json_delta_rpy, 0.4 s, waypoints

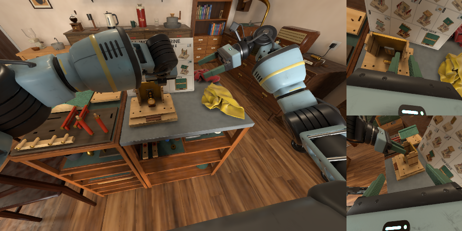R 657 -218 1027, 14 89 -44, 99 -16 -1, 110. L 682 -38 974, 69 1 -73, 2 -100 0, 24. Base. Head -10 46. Camera 218 -14 1232, 68 -12 -72, -17 -98 0

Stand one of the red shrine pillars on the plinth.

{"right": {"position": {"x": 0.0, "y": 0.1, "z": -0.2}}, "left": {"position": {"x": -48.4, "y": 66.4, "z": 45.1}, "rotation": {"roll": 0.4, "pitch": -0.3, "yaw": 0.0}, "grip": 0.27}}
